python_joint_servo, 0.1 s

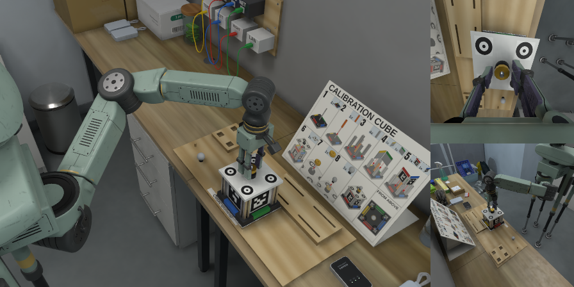R joints -47 113 82 93 67 97 33, 736 -29 173, 1 1 -100, -99 -14 -1, 38. Torso joints 552. Base. Camera 250 -649 985, 37 63 -68, 86 -50 1
arm.servo_j([-0.818, 1.967, 1.424, 1.626, 1.177, 1.687, 0.574])
arm.gripper.move(0.038)
torso.move(0.552)
base.move(0.000, 0.000, 0.000)

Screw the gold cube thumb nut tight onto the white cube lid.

arm.servo_j([-0.818, 1.976, 1.434, 1.620, 1.163, 1.682, 0.125])
